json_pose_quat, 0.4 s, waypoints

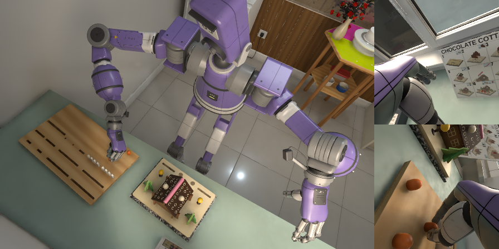R 463 -254 38, 53 -22 -82, 38 92 0, 4, tips 15 32 125, 16 59 126, 7 44 73, -10 40 65. L 463 399 396, 0 0 -100, -86 -50 0, 96, tips 15 12 123, 21 -106 124, 4 -106 125, -13 -107 122. Base. Camera 802 145 1057, -55 -16 -82, -47 87 14
{"right": {"position": [0.463, -0.254, 0.038], "rotation": [0.294, 0.187, 0.936, -0.059], "gripper": 0.004, "thumb": [0.015, 0.032, 0.125], "index": [0.016, 0.059, 0.126], "middle": [0.007, 0.044, 0.073], "ring": [-0.010, 0.040, 0.065]}, "left": {"position": [0.463, 0.399, 0.396], "rotation": [0.001, 0.867, -0.499, 0.002], "gripper": 0.096, "thumb": [0.015, 0.012, 0.123], "index": [0.021, -0.106, 0.124], "middle": [0.004, -0.106, 0.125], "ring": [-0.013, -0.107, 0.122]}, "base": [0.000, 0.000, 0.000]}

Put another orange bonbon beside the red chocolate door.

{"right": {"position": [0.463, -0.254, 0.039], "gripper": 0.000, "thumb": [0.017, 0.047, 0.120], "index": [0.018, 0.046, 0.121], "middle": [0.007, 0.044, 0.068], "ring": [-0.010, 0.040, 0.060]}}
